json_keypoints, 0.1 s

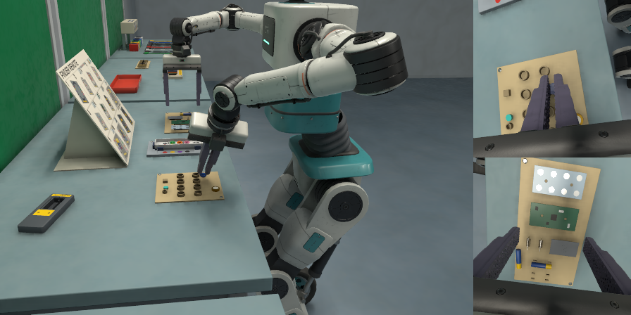R 401 -279 880, 1 0 -100, 100 6 1, 98. L 330 235 841, 22 -48 -85, -97 -6 -22, 8. Base. Camera 334 1197 1252, -8 -93 -37, -100 8 2
{"right": {"points": [399.9, -279.0, 1000.2, 341.5, -282.2, 879.8, 459.6, -275.6, 880.5]}, "left": {"points": [302.7, 293.1, 942.4, 316.0, 234.6, 837.5, 343.2, 236.3, 843.7]}, "base": [0.0, 0.0, 0.000]}

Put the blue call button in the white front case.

{"right": {"points": [399.7, -278.9, 1000.2, 341.3, -282.2, 879.8, 459.4, -275.5, 880.5]}, "left": {"points": [317.6, 268.9, 960.6, 328.0, 209.2, 856.1, 355.3, 210.9, 861.6]}, "base": [0.2, -0.1, 0.000]}
